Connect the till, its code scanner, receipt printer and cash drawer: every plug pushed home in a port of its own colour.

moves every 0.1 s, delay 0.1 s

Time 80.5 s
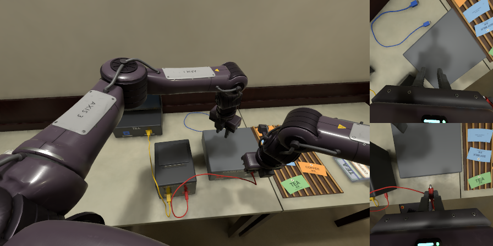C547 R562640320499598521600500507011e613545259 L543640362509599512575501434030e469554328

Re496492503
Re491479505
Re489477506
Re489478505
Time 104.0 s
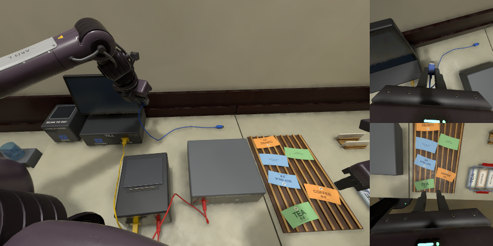C547 R607609294506599515598491520025e628532215 L464606374513591538595500467015e396548304

B473524517
B465531522
B459537526
B455540528
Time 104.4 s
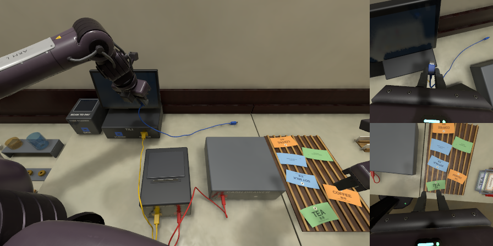C547 R606609294506599516598491520025e630532214 L463606373513591538595500467015e399549305

B454541529
B454540529
B456539528
B460536526
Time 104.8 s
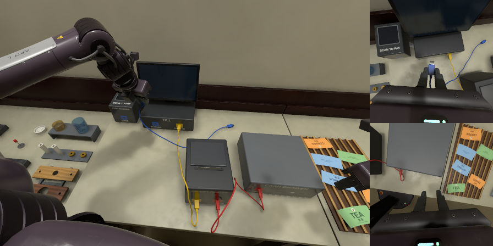C547 R607609294507599515598490520025e632532215 L464606374514591538595500467015e401548306

B465531523
B472524518
B481517512
B490509506
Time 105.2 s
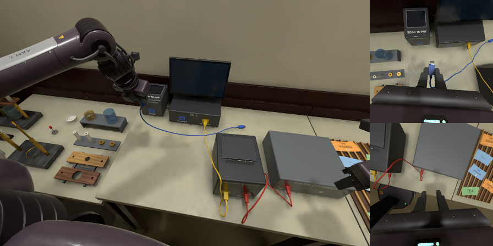C547 R608608295507599516598490519025e632532216 L465606374514591538595499467015e400549306

hold
hold
hold
hold
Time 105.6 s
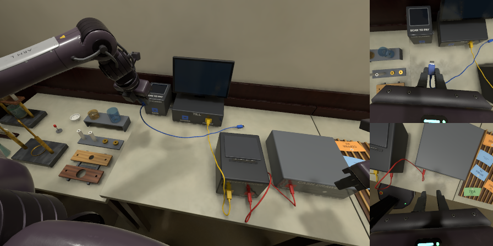C547 R608609295506599515598491519025e628532215 L465606374513591538594500467015e397548304

hold
hold
hold
hold
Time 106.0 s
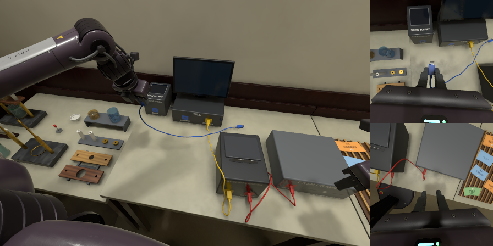C547 R607609294507599516598490520025e629532215 L464606374514591538595500467015e397549304

hold
hold
L498503502
L495508507500499500500
